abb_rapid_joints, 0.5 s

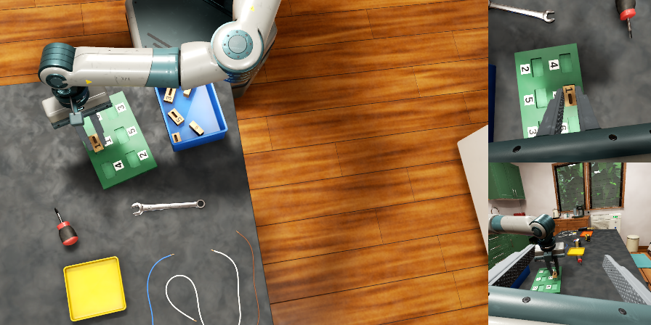R joints 26 25 2 117 -98 65 -14, 647 -168 1085, 56 83 -7, 79 -56 -24, 128. L joints 81 17 -88 75 65 -95 -65, 737 132 865, 17 27 -95, 84 -54 0, 21. Torso joints 683. Camera 951 488 2084, -28 -3 -96, -51 85 12
T_ROB_R: MoveAbsJ [25.7,25.5,2.0,117.3,-98.4,64.6,-13.6], vmax, fine, tool0;
T_ROB_R: g_MoveTo 128.0;
T_ROB_L: MoveAbsJ [81.1,17.0,-88.1,75.4,65.1,-95.0,-64.8], vmax, fine, tool0;
T_ROB_L: g_MoveTo 20.8;
Set_torso [682.9];

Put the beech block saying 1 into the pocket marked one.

T_ROB_L: MoveAbsJ [81.0,17.2,-88.1,75.6,65.0,-95.0,-64.8], vmax, fine, tool0;
T_ROB_L: g_MoveTo 13.0;
